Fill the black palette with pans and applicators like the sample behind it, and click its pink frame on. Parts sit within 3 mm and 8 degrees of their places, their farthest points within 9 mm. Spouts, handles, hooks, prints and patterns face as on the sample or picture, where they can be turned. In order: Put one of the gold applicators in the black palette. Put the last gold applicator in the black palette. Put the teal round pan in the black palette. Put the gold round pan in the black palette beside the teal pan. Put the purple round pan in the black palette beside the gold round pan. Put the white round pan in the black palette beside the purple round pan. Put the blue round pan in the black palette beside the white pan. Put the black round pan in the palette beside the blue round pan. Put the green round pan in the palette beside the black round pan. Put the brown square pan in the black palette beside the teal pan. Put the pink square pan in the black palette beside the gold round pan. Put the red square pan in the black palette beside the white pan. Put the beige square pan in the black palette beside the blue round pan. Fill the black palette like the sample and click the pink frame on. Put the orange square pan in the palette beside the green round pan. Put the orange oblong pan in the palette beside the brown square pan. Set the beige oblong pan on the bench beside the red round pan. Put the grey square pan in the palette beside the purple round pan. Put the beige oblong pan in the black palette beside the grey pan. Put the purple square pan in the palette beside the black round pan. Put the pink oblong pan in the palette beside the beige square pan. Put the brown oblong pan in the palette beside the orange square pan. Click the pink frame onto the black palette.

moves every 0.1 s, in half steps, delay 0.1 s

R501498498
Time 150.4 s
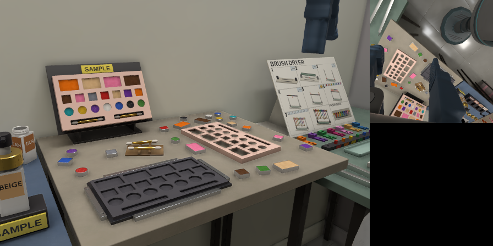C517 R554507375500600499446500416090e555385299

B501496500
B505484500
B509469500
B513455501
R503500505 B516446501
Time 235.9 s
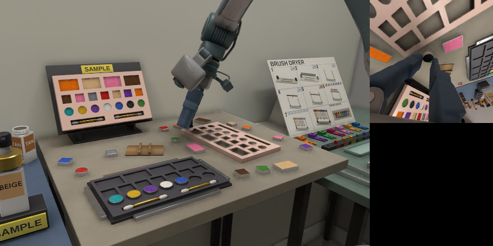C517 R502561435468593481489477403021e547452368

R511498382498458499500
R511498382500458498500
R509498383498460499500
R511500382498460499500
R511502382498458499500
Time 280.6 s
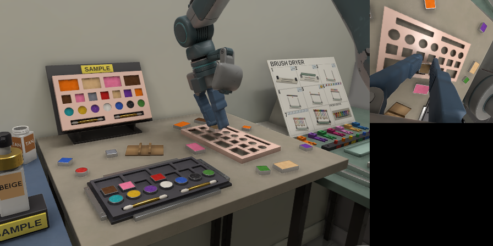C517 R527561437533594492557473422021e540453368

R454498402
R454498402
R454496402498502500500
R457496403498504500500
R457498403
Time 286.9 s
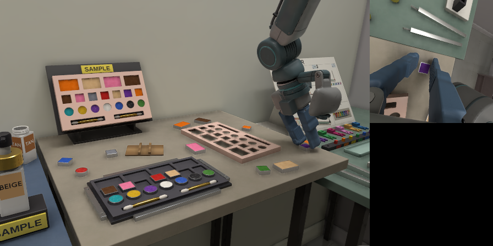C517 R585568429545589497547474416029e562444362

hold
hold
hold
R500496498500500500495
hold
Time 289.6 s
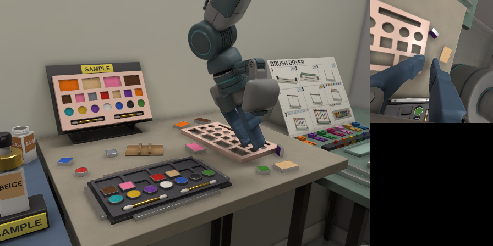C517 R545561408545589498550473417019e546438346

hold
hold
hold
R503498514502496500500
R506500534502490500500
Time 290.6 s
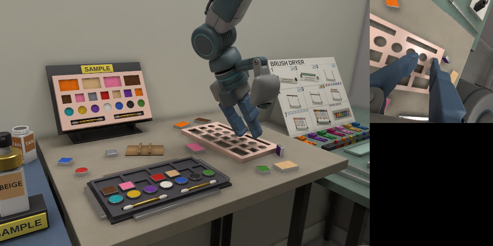C517 R548561429546588509565473429030e546442354

R518498611507466496500
R518502611507466496500
R518506609507468496500
R516508595508472498500
R512508575506476499500
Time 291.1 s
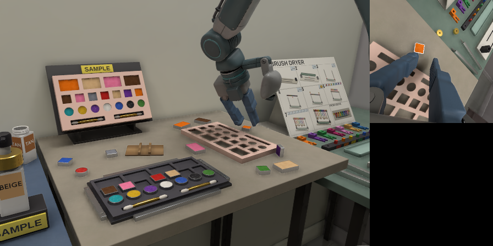C517 R552562457544586525582474448030e547449366

R508504550506484499500
R505504530504490499500
hold
hold
hold
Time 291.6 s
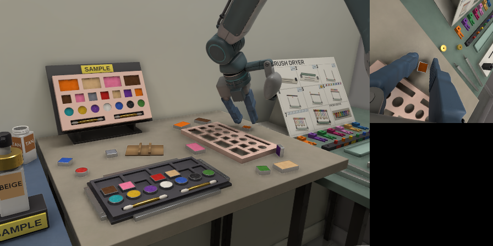C517 R554564467541586531586474456030e548454371

R500496498
hold
R501502498
R501510498500498500500
R500514498
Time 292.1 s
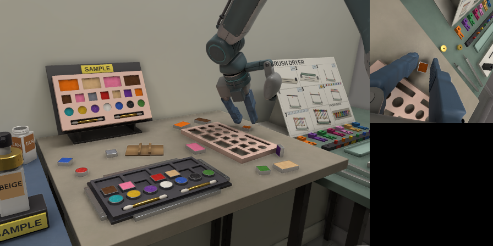C517 R554565467541585532586474457030e548454371

R500512498
R499506496
R501502496
R500500498
hold
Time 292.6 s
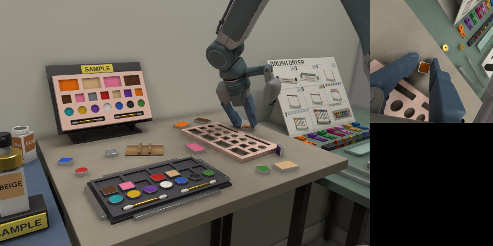C517 R554568467541585532587474457030e548455372

hold
hold
R501496498500498500488
hold
hold
hold
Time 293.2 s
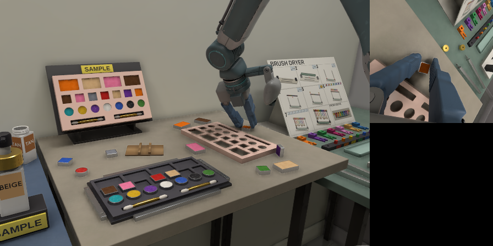C517 R554568467541585532587474458022e548455372

hold
R501498496502502500495
hold
R500498498500500500500
R500498498
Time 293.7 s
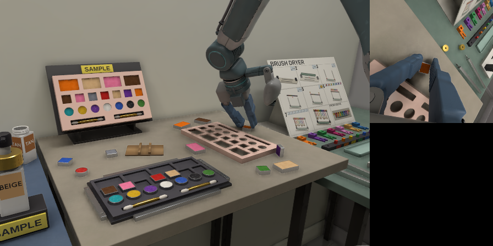C517 R554568467541585532587474457021e548455372

hold
hold
hold
R501490498
R501480496
R494470485500502500500
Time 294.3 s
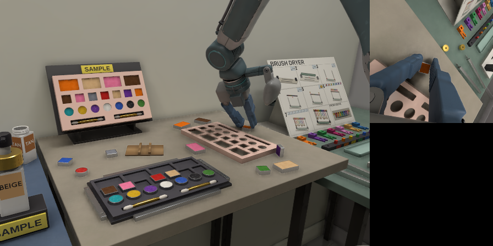C517 R554568467541585532587474458021e548455372

R484466467500506500500
R469472438500514500500
R456480412500518500500
R447490397500520500500
R446494396500522500500
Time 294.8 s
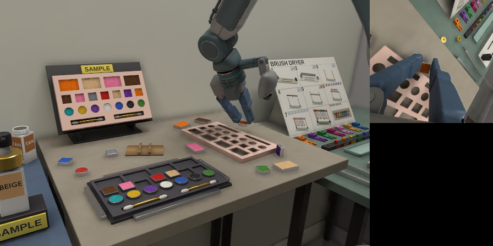C517 R548561456543585529583475451021e546449365

R449498397498524500500
R449498397498522500500
R449500397498522500500
R446498396498522500500
R446500396498522500500
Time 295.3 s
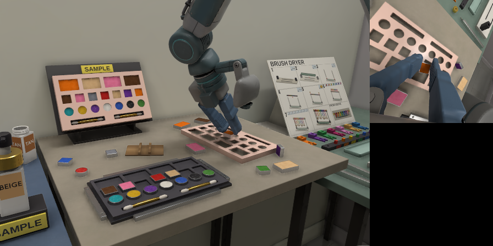C517 R535561431548585522573475436021e539444353

R446498396498522500500
R448500395498522500500
R449502399498522500500
R455506412498520500500
R465508430498516500500
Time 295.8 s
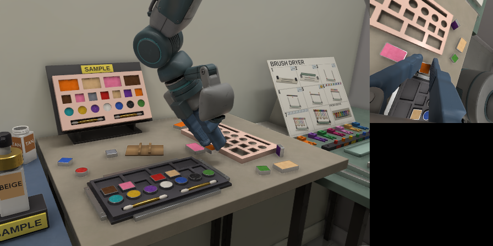C517 R521561405552585512560475424021e533441344

R476508452499512502500
R487506470
R494502485
hold
hold
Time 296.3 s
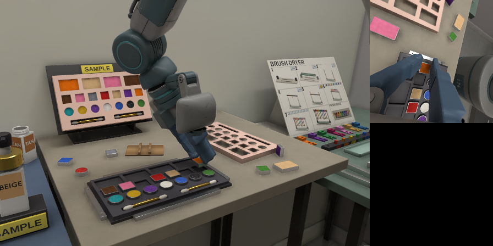C517 R516563394552585507553475419021e530441341

hold
R501502498
R501506496500502500500
R501508496
R500508498
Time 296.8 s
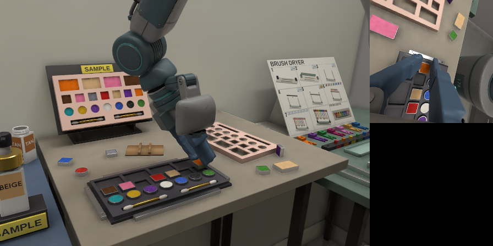C517 R516564394552585507552475419021e530441341

R500506498
R501504498
R501500498
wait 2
R500498498500500500510
R500498498500500500504
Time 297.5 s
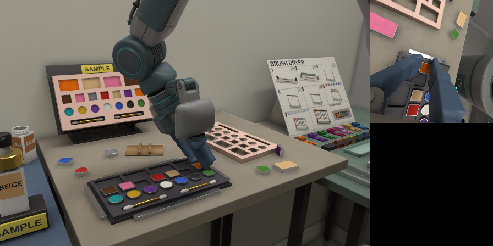C517 R516566394552585507552475419021e529442342

hold
hold
R502494500
R502488500
R501480506500498502512
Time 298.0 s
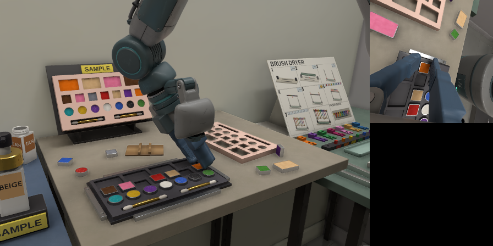C517 R515565394552585507552474419025e529442342

R500472516
R496474542499496504500
R490486572497492507500
R490496595496488509500
R489498601496488511500
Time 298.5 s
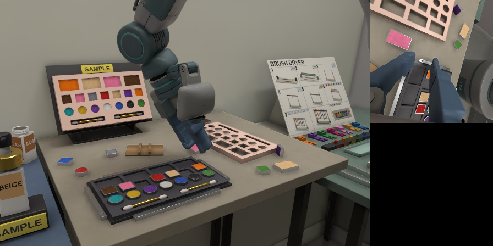C517 R514561405548587507557475421037e531442344

R489498601496488511500
R489498601496488511500
R489498601496488509500
R489496601496488509500
R489498601496488511500
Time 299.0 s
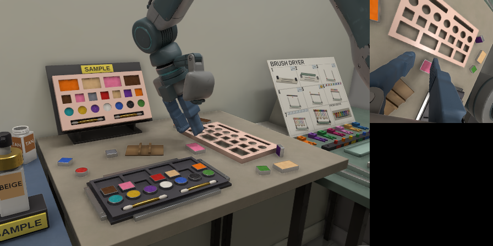C517 R511561431540592507566477429037e531450358

R489498599496490511500
R489502599498490511500
R487510600498488509500
R489514591496488509500
R491512576497492507500
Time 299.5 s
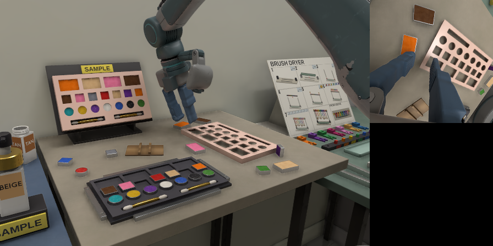C517 R508563457531595506575480437037e530463373

R494508555499494506500
R496504534501496504500
R498502517
hold
hold
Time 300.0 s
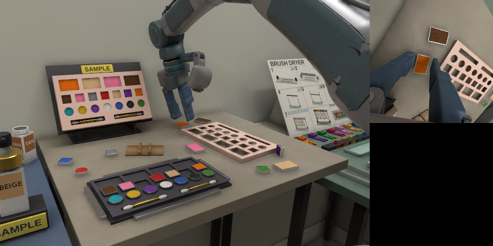C517 R506565468527596505578481440037e529475382

hold
hold
R501506498
R502512500500498500500
R502516500
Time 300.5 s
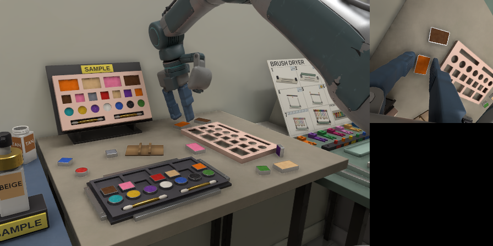C517 R506566468527596506578482440037e529475382

R500512500
R500508498
hold
R501498496
R501498496500500502489
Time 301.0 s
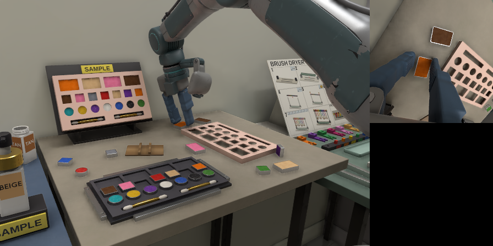C517 R506569469527596506578481440037e529476383

hold
hold
R501496498
hold
R501496498500500500495
